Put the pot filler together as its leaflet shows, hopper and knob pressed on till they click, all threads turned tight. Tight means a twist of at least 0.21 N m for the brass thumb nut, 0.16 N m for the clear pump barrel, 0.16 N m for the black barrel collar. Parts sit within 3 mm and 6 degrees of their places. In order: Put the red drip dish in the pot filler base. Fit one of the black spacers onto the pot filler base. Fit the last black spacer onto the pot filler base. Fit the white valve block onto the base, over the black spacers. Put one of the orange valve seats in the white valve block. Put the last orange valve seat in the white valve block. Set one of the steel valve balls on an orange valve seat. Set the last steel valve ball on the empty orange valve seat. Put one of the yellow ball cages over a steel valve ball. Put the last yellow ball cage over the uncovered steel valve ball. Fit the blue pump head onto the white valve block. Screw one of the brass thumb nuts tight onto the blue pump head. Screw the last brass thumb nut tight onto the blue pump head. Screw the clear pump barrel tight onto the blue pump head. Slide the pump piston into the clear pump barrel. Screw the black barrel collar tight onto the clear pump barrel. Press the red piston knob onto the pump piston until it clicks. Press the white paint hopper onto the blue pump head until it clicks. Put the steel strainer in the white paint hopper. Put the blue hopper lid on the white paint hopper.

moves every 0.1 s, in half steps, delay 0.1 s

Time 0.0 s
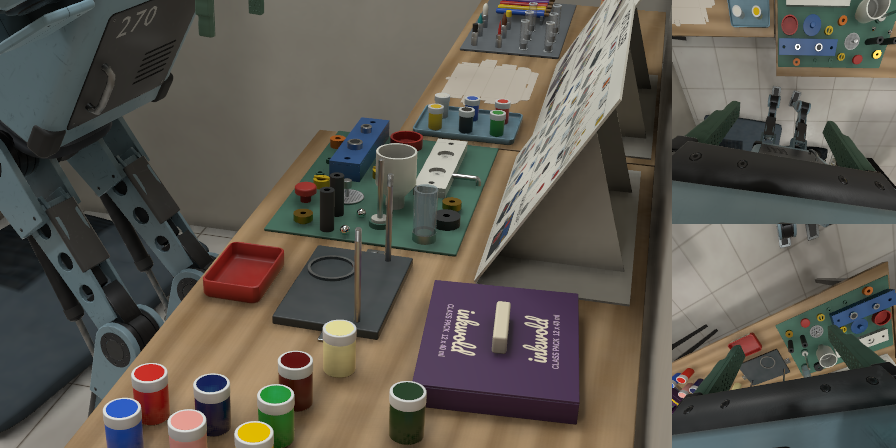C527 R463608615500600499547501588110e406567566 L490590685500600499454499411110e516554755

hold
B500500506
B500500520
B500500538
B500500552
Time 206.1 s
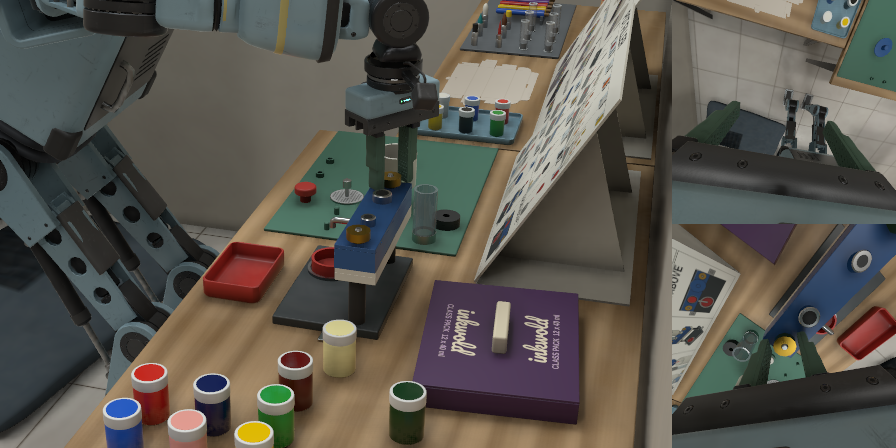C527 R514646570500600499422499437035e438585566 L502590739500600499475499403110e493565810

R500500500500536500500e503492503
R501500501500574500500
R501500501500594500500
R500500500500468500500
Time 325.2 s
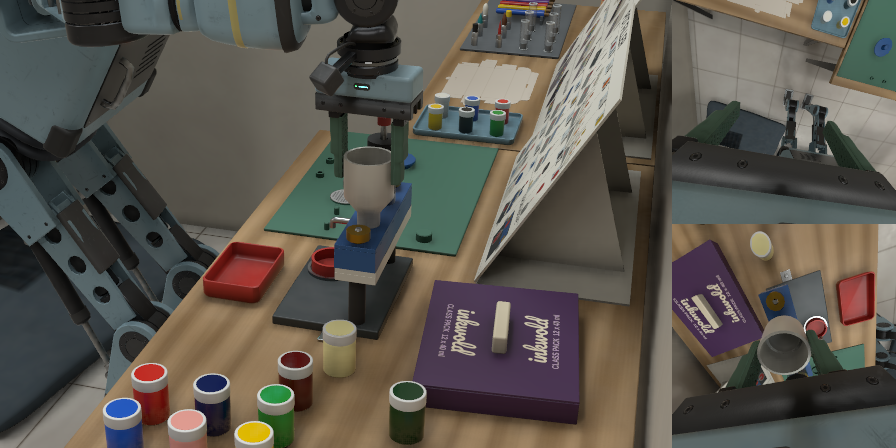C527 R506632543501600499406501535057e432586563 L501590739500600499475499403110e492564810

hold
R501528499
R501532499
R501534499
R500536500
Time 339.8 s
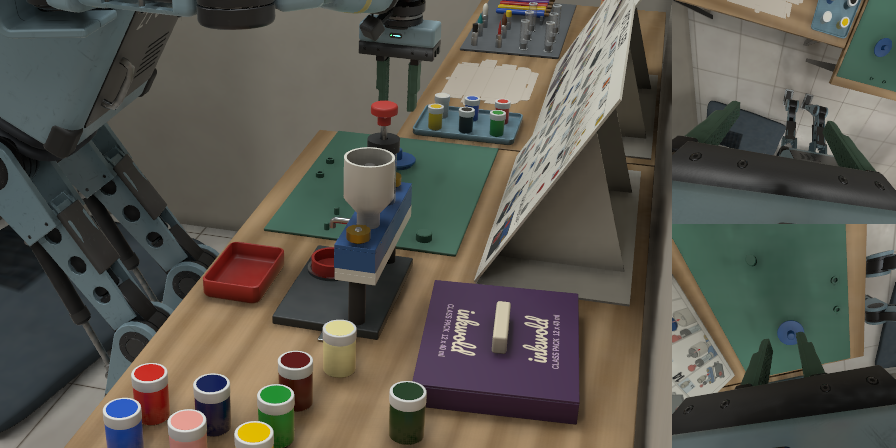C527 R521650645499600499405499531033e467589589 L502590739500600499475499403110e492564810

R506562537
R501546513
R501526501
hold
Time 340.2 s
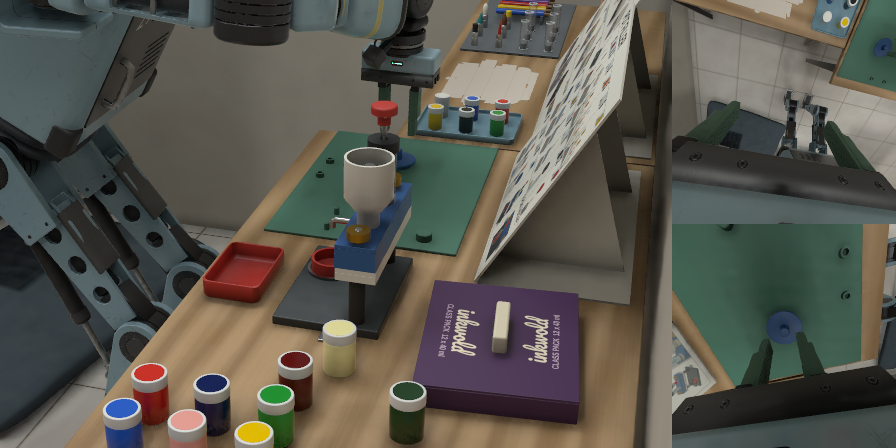C527 R522663651499600499405499531033e471596595 L502590739500600499475499403110e492564810

hold
hold
hold
R499516499e500500500
R499534499
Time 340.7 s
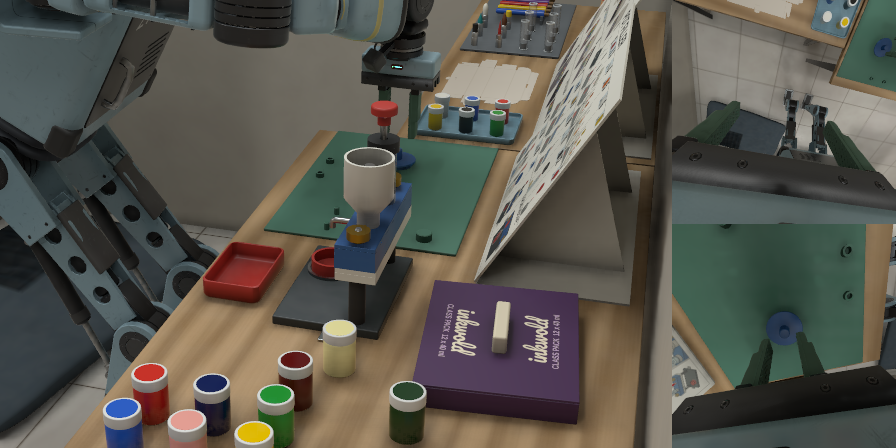C527 R522663651499600499405500531033e472597596 L502590739500600499475499403110e492564810

R499542499
R500536500
R500522500
R500508500
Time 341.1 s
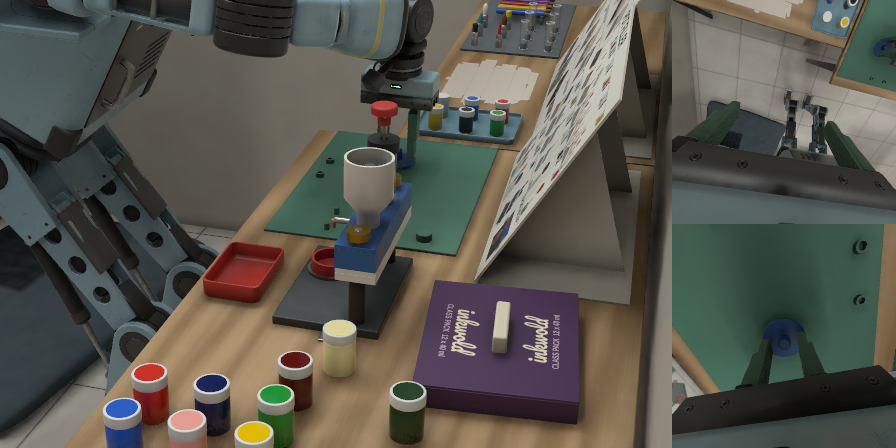C527 R522671651499600499405500531033e472600596 L502590739500600499475499403110e492564810

hold
hold
R500500500500500500479
hold
hold
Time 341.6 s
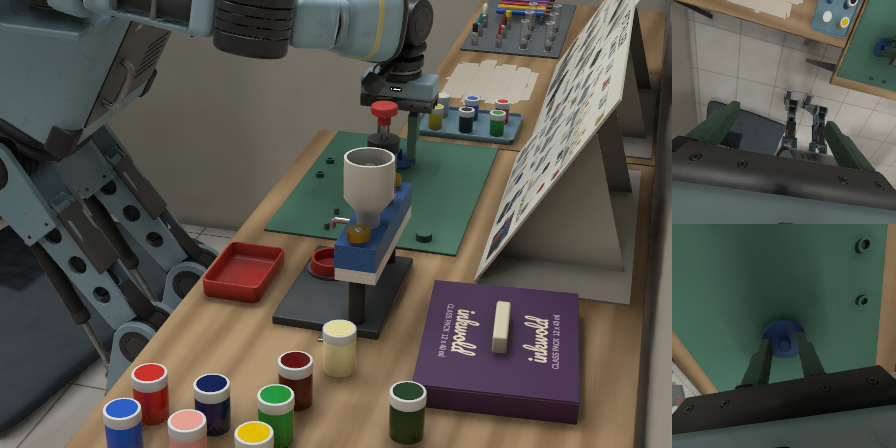C527 R522672651499600499405500531028e472600596 L502590739500600499475499403110e492564810

hold
R500496500500500500495
R500482500500500500495
R499464499
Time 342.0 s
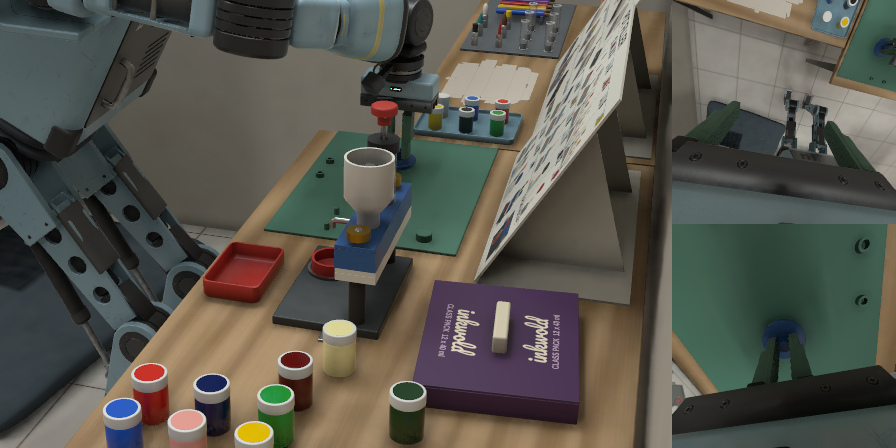C527 R522671651499600499405500531015e472600596 L502590739500600499475499403110e492564810

R499438490
R497420480
R496412459
R493414439
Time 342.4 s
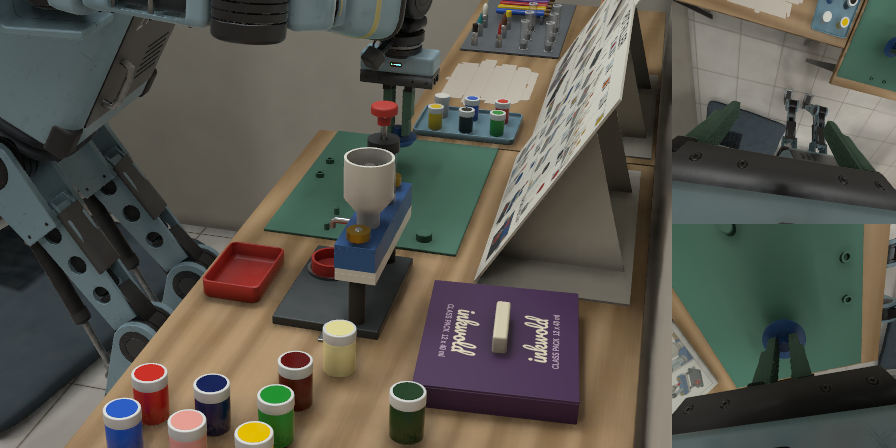C527 R522659649500600499405500531015e470594594 L502590739500600499475499403110e492564810

R491418424500498500500
R490424419
R488432415e453468453
R490436411e453468456
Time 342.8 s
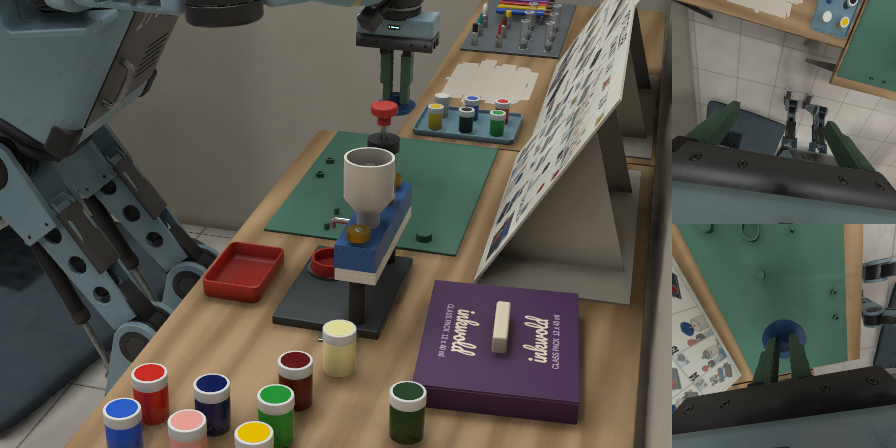C527 R519642634500600499405500530015e462586584 L502590739500600499475499403110e492564810

R490440408
R490440405
R490444405
R488448404500498500500
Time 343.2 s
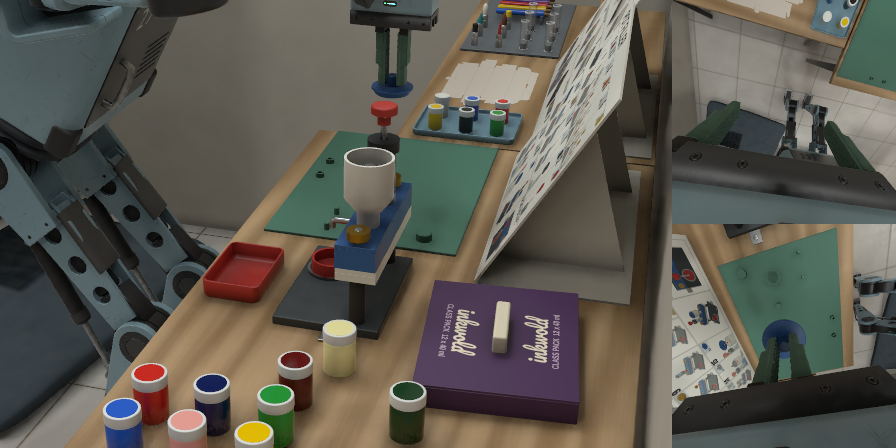C527 R517628615499600500405500530015e452581575 L502590739500600499475499403110e492564810

R490450402
R490452400
R488456398
R488458398
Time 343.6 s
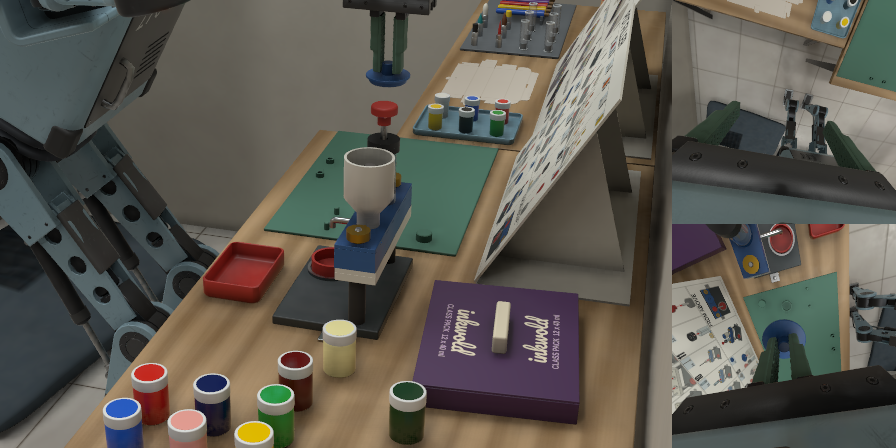C527 R514617594499600501404499529015e443579570 L502590739500600499475499403110e492564810

R487462397497498500500e476484490
R488466395
R488472395
R488480393
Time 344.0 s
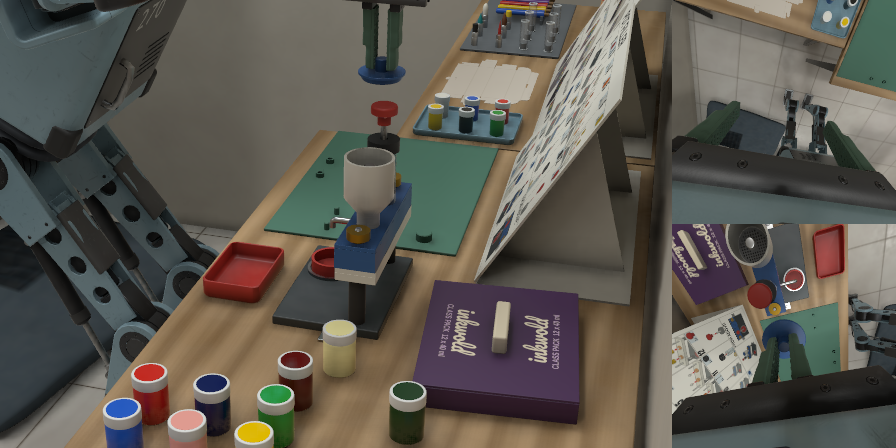C527 R510609572499600500404499528015e438576567 L502590739500600499475499403110e492564810

R488494393
R487510400500498500500
R490536425
R496556453
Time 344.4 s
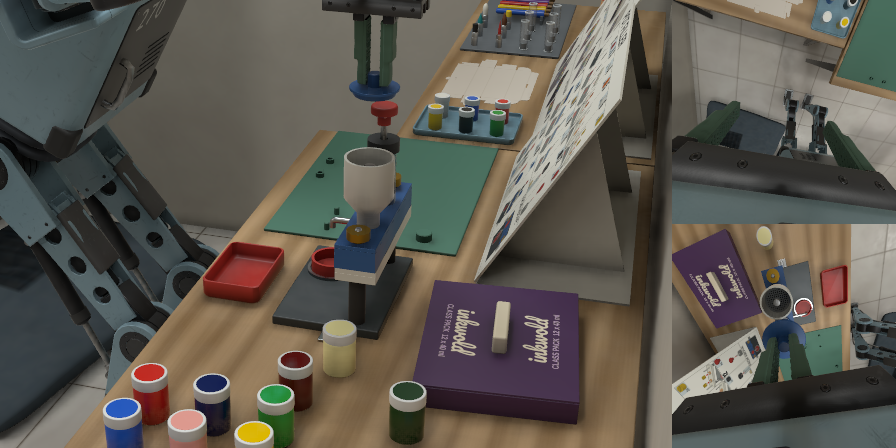C527 R507607549499600501404499527015e437576567 L502590739500600499475499403110e492564810

R499560479
R500550494
R500528500
R500510503
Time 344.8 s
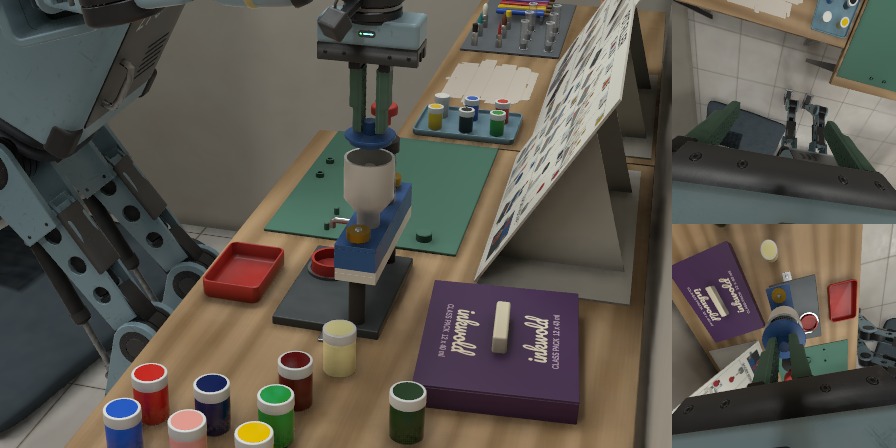C527 R506618543499600501404499527015e435581565 L502590739500600499475499403110e492564810

hold
hold
R500504500
R500510500
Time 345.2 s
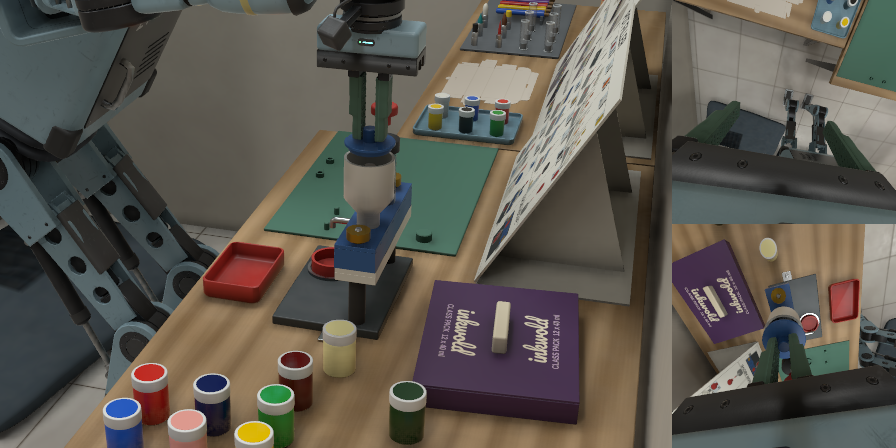C527 R506620543499600501404499527015e435582565 L502590739500600499475499403110e492564810

R500514500
R500514500
R500514500
R500512500
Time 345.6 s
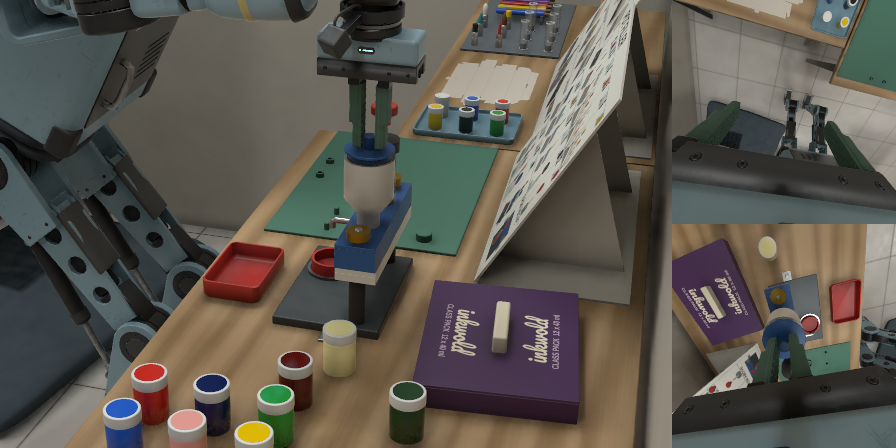C527 R506622543499600501404499527015e435583564 L502590739500600499475499403110e492564810

R500508500
hold
hold
R500502500500500500510
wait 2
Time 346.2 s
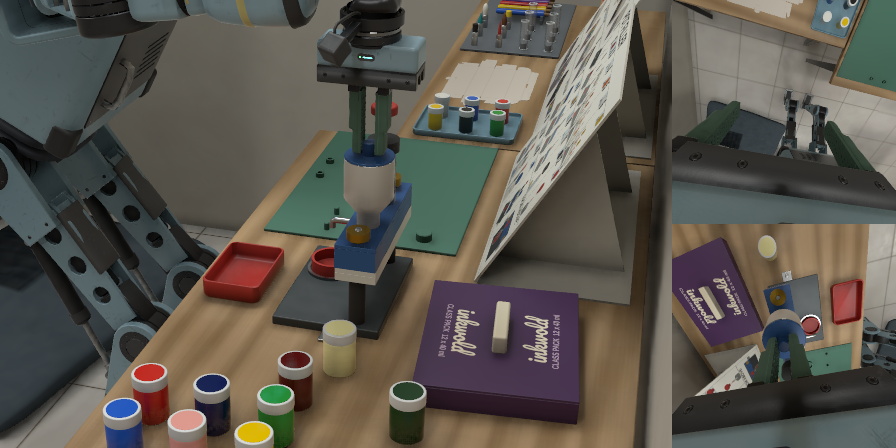C527 R506624543499600500404499527015e434584564 L502590739500600499475499403110e492564810

hold
hold
hold
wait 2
R500482500
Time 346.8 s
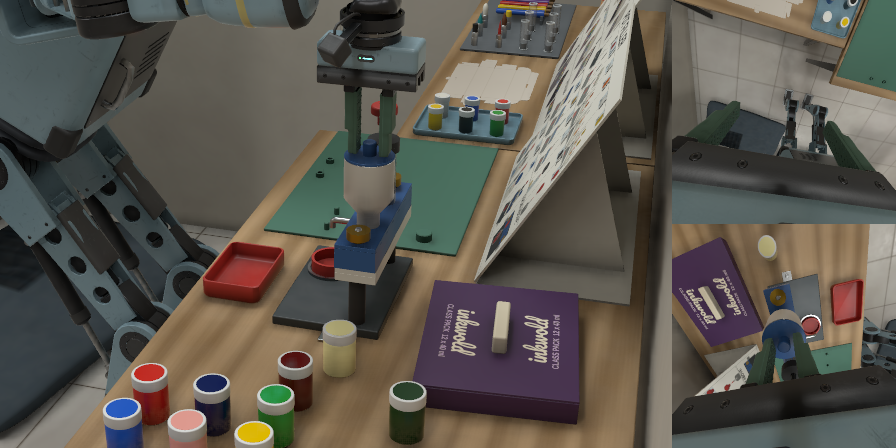C527 R506624543499600500404499527025e434584564 L502590739500600499475499403110e492564810

R499464501
R484446504e492472500
R465440510
R442444516
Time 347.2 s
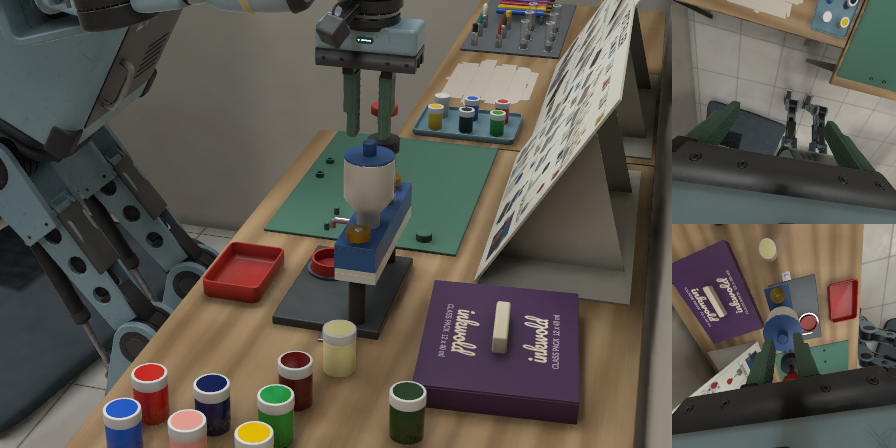C527 R505617544499600501404499527025e434581564 L502590739500600499475499403110e492564810

R428460519500500500540
R425482519500500500540
R434502519501500501537
R456520513
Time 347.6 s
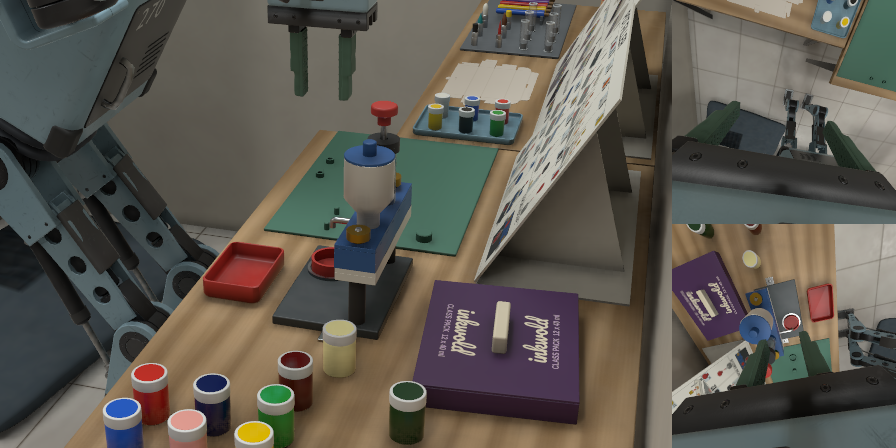C527 R491609547500600500404500527047e420580560 L502590739500600499475499403110e492564810

R476526507
R492520503
hold
hold
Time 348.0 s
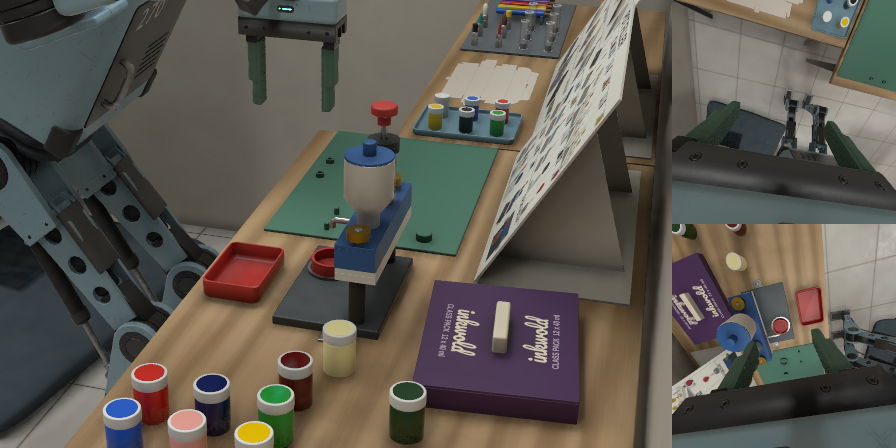C527 R485613549499600501404499527070e413583558 L502590739500600499475499403110e492564810

hold
hold
hold
hold
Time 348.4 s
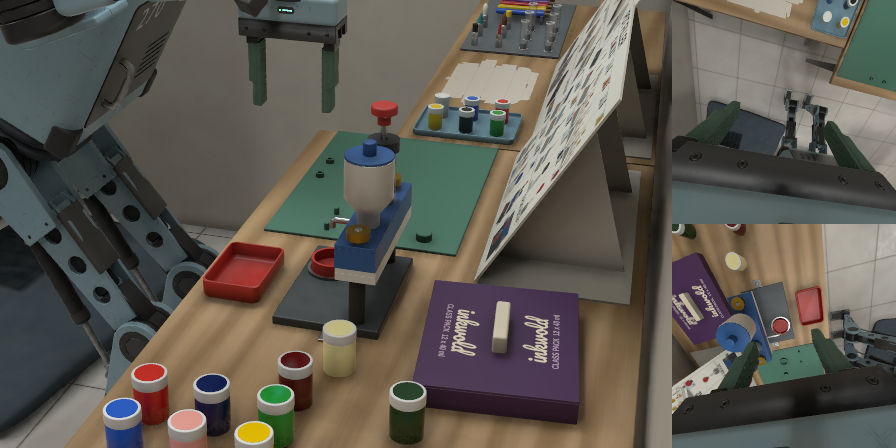C527 R485613549499600501404499527070e413583558 L502590739500600499475499403110e492564810

hold
hold
hold
hold
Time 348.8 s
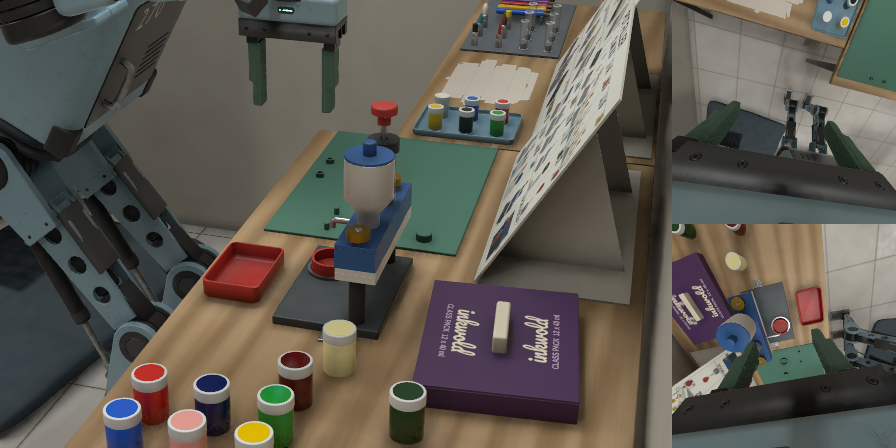C527 R485613549499600501404499527070e413583558 L502590739500600499475499403110e492564810

done
